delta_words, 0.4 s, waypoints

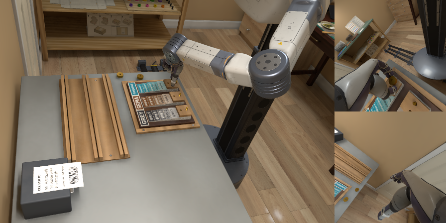R -46 373 1085, 0 100 0, -95 0 -30, 96, tips 15 -12 123, 21 106 124, 4 106 125, -13 107 122, -28 104 102. L 144 683 942, 1 100 -1, -13 -1 -99, 32, tips 15 -23 124, 24 -70 126, 6 -70 126, -10 -40 66, -22 -39 59. Camera 731, 11 67 74, 99 -17 0

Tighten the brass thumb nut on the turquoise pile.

R away 1 L right 2 up 1 away 1 ccw 45 tipleft 1 open 1t500500500i500500500m499499500r500500499l500500500
